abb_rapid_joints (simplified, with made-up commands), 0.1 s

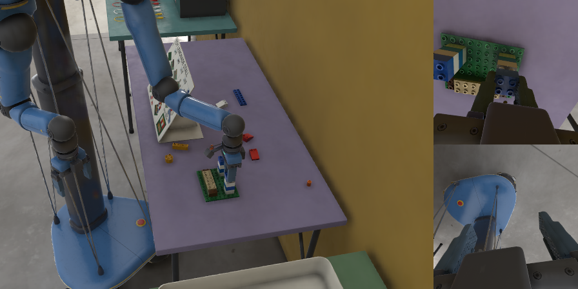R joints 6 -32 143 0 -111 -6, 229 -231 929, 0 0 -100, 0 -100 0, 94. L joints -3 17 81 0 -98 55, 542 191 852, 0 0 -100, 79 -61 0, 31. Torso joints 737. Base. Camera 1178 -771 1969, -45 62 -65, 79 62 4
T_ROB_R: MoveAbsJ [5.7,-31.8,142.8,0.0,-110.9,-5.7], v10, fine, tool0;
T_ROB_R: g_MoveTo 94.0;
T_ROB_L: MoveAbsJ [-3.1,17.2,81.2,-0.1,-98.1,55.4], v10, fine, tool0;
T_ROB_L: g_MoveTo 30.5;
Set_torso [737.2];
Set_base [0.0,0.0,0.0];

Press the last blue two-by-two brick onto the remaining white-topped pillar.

T_ROB_L: MoveAbsJ [-3.0,17.1,80.7,-0.1,-97.5,55.3], v30, fine, tool0;
T_ROB_L: g_MoveTo 0.0;
Set_base [-0.1,0.1,0.0];
